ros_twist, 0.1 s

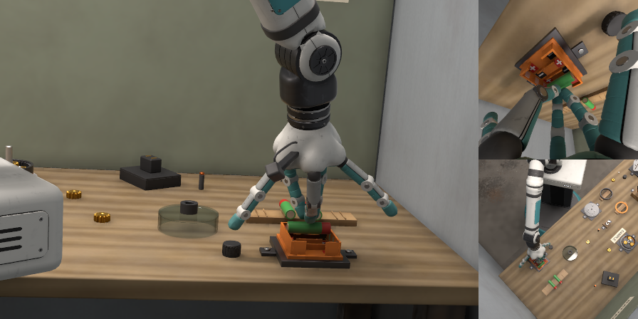R 646 58 65, 27 15 -95, 54 80 28, 0, tips 0 -6 147, 113 -37 129, 7 7 149, -6 6 151, -112 -36 129. Base. Camera -136 -695 372, 63 75 -21, 77 -63 7

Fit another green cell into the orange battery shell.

twist: {linear: {x: -0.002, y: 0.003, z: -0.035}, angular: {x: 0.00, y: 0.00, z: 0.00}}
gripper: {position: 0.000}
thumb: {thumb_x: 0.000, thumb_y: 0.000, thumb_z: 0.000}
index: {index_x: -0.020, index_y: 0.010, index_z: 0.030}
middle: {middle_x: 0.008, middle_y: 0.004, middle_z: -0.009}
ring: {ring_x: 0.000, ring_y: 0.000, ring_z: 0.000}
little: {little_x: 0.020, little_y: 0.000, little_z: 0.010}
cmd_vel: {linear: {x: 0.000, y: 0.000}, angular: {z: 0.00}}
